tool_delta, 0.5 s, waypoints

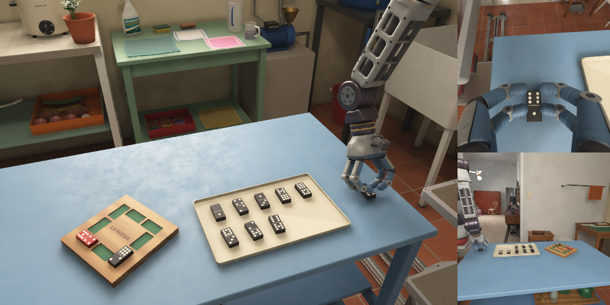R 364 617 700, 15 85 -51, -96 0 -28, 16, tips 18 -16 131, 18 16 130, -18 17 131, -18 -17 131. Base. Camera 644, 0 57 82, 100 1 0

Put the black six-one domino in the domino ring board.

R521500465500500500501t500501500i500500500m500496498r500504498 B500500500
